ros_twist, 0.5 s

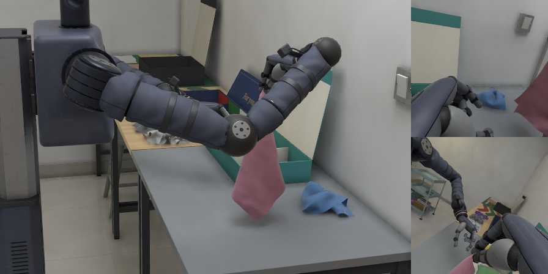R 528 -44 1168, -31 36 -88, -16 89 42, 0, tips 11 44 125, 19 50 125, 6 45 63, -10 43 56, -22 42 51. L 476 154 991, 23 -75 -62, -96 -9 -25, 22, tips 15 -21 124, 15 -73 125, 6 -44 74, -10 -40 66, -22 -39 60. Base. Camera -38 -1567 1556, 25 92 -31, 97 -25 2

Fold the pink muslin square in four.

right_twist: {linear: {x: 0.000, y: 0.000, z: 0.000}, angular: {x: 0.00, y: 0.00, z: 0.00}}
right_gripper: {position: 0.001}
right_thumb: {thumb_x: 0.000, thumb_y: 0.000, thumb_z: 0.000}
right_index: {index_x: 0.000, index_y: 0.000, index_z: 0.000}
right_middle: {middle_x: 0.000, middle_y: 0.000, middle_z: 0.000}
right_ring: {ring_x: 0.000, ring_y: 0.000, ring_z: 0.000}
right_little: {little_x: 0.000, little_y: 0.000, little_z: 0.000}
left_twist: {linear: {x: 0.000, y: 0.000, z: 0.000}, angular: {x: 0.00, y: 0.00, z: 0.00}}
left_gripper: {position: 0.022}
left_thumb: {thumb_x: 0.000, thumb_y: 0.000, thumb_z: 0.000}
left_index: {index_x: 0.000, index_y: 0.000, index_z: 0.000}
left_middle: {middle_x: 0.000, middle_y: 0.000, middle_z: 0.000}
left_ring: {ring_x: 0.000, ring_y: 0.000, ring_z: 0.000}
left_little: {little_x: 0.000, little_y: 0.000, little_z: 0.000}
cmd_vel: {linear: {x: 0.000, y: 0.000}, angular: {z: 0.000}}
